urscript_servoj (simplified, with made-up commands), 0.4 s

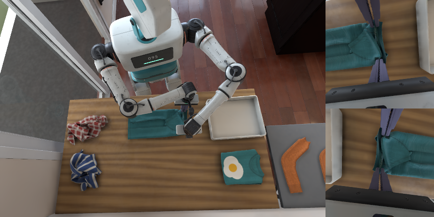R joints 82 -10 -93 88 -101 94 -69, 346 108 841, 7 -9 -99, -23 -97 7, 6. L joints 94 21 -107 82 -77 76 46, 482 77 841, -10 -6 -99, 21 98 -8, 2. Torso joints 332. Base. Camera 645 -28 1899, -31 1 -95, 25 97 -7
right: servoj([1.4251, -0.1689, -1.6243, 1.5311, -1.7713, 1.6326, -1.2110])
right: rq_move(243)
left: servoj([1.6446, 0.3624, -1.8662, 1.4341, -1.3417, 1.3183, 0.8040])
left: rq_move(250)
set_torso([0.332])
set_base([0.000, 0.000, 0.0000])

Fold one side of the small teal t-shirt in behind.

right: servoj([1.4669, -0.0415, -1.5672, 1.7204, -1.7369, 1.6546, -1.1643])
right: rq_move(241)
left: servoj([1.6999, 0.2582, -1.8450, 1.4060, -1.3166, 1.3941, 0.8780])
left: rq_move(254)
